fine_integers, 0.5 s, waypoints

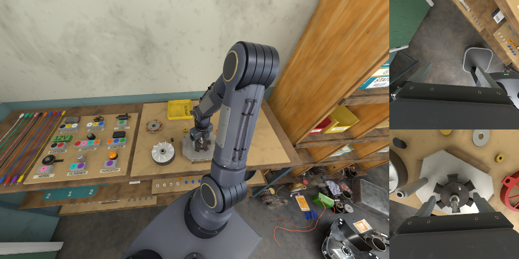R 320 -368 85, 0 0 -100, -13 -99 0, 93. L 326 440 326, 0 0 -100, 0 -100 0, 110. Base. Head -43 52. Camera 27 -51 739, 45 -42 -79, -68 -73 0
31983,-36804,8478,-31312,2078,-9,9277,32572,44049,32650,31403,4,-30,11000,0,0,0,-7453,9091

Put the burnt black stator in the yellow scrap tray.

32020,-36885,6932,-31311,2140,-3,5521,32597,44038,32649,31405,5,-15,11000,12,-5,3,-7450,9091
